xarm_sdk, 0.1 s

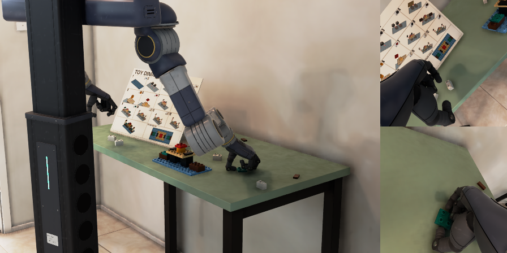R 435 -302 756, 14 11 -98, 62 -78 0, 26, tips 17 18 106, 17 75 108, 6 43 75, -10 40 66, -21 39 60. L 381 290 888, 0 0 -100, -82 58 0, 25, tips 16 -19 106, 16 -74 108, 7 -44 74, -10 -40 66, -21 -39 59. Base. Camera -1294 -1235 1413, 81 54 -24, 55 -83 -1
right.set_servo_cartesian([435.4, -302.0, 755.9, -179.9, -10.3, 38.3])
right.set_gripper_position(226)
right.move_thumb(16.5, 18.5, 106.0)
right.move_index(16.5, 74.8, 107.5)
right.move_middle(6.0, 43.3, 74.6)
right.move_ring(-9.8, 40.2, 66.3)
right.move_little(-21.2, 39.1, 59.8)
left.set_servo_cartesian([381.1, 290.2, 887.9, -180.0, -0.3, -125.2])
left.set_gripper_position(220)
left.move_thumb(16.3, -19.2, 106.1)
left.move_index(16.3, -74.3, 107.8)
left.move_middle(6.6, -43.9, 73.7)
left.move_ring(-9.7, -40.0, 65.8)
left.move_little(-21.2, -38.5, 59.3)
base.move(0.0, 0.0, 0.0)

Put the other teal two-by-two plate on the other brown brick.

right.set_servo_cartesian([434.3, -301.9, 755.3, -179.8, -10.3, 38.3])
right.set_gripper_position(229)
right.move_thumb(17.0, 18.5, 106.5)
right.move_index(16.0, 75.4, 107.7)
right.move_ring(-9.9, 40.4, 66.8)
right.move_little(-20.5, 38.7, 59.8)
left.set_servo_cartesian([381.3, 289.9, 888.2, -180.0, -0.3, -125.2])
left.set_gripper_position(225)
left.move_thumb(16.2, -19.2, 106.5)
left.move_index(16.1, -74.1, 107.7)
left.move_middle(6.6, -43.9, 73.8)
left.move_ring(-9.8, -39.9, 65.8)
left.move_little(-20.8, -38.6, 59.1)
base.move(-0.1, 0.0, 0.0)
